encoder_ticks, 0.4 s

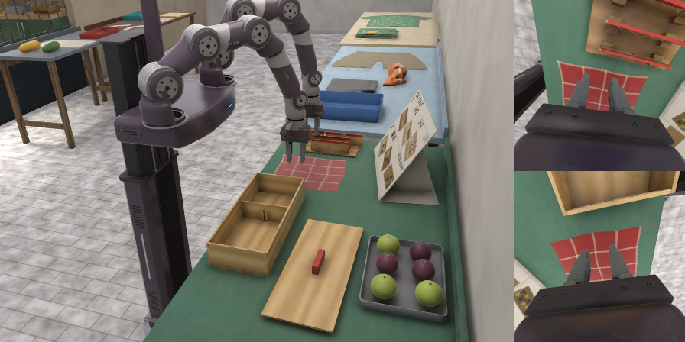R joints -48 55 19 80 1 25 -44, 355 146 116, 0 1 -100, -100 -2 0, 36. L joints 38 37 43 85 -1 15 -126, 345 415 110, 0 0 -100, 100 2 0, 36. Torso joints 842. Base. Camera 729 -1245 809, -31 83 -46, 94 33 -4
1499,2672,2263,2962,2065,2336,1547,36,2483,2468,2534,3019,2041,2219,609,36,842,0,0,2048

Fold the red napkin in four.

1495,2830,2234,2816,2050,2350,1565,36,2413,2585,2541,2937,2040,2178,674,36,842,0,0,2048
